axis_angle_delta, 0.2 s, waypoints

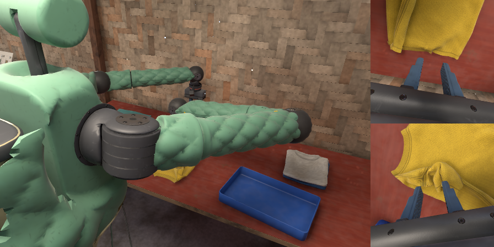R 617 -60 900, -4 2 -100, 80 60 -2, 36. L 945 8 945, 0 0 -100, 0 100 0, 34. Base. Camera -329 -599 1644, 77 41 -49, 47 -89 0

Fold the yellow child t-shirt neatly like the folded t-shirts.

right position: 0.6 -0.4 -1.1; rotation: -0.04 -0.06 -1.00 8.9
left position: 0.0 0.0 0.0
base: 0.0 0.0 0.0
